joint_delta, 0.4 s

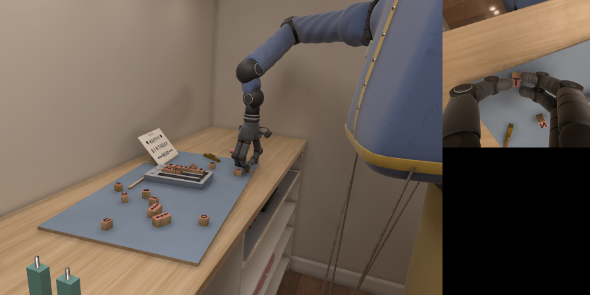R joints 95 63 -124 135 -66 -19 95, 467 -348 33, 0 1 -100, 47 88 1, 11, tips 0 -18 159, 15 16 160, -15 16 161. Torso joints 801. Base. Camera 328 868 455, 19 -94 -28, -98 -21 5

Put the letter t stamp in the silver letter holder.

R501501501501499501500489t500502498i500498500m500497498
